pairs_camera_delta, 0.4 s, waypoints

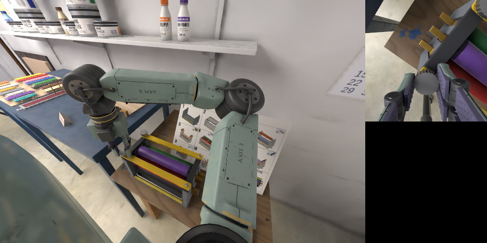R -212 103 431, 0 77 64, 98 -12 15, 28. Base. Head 32 39. Camera 1355, 0 -77 -64

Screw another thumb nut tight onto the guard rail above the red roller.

position x=+1 y=+0 z=+1 rotation rx=+0.0 ry=+41.9 rz=+34.6 grip=-28 | base forward=+0 left=+0 turn_left=+0.0
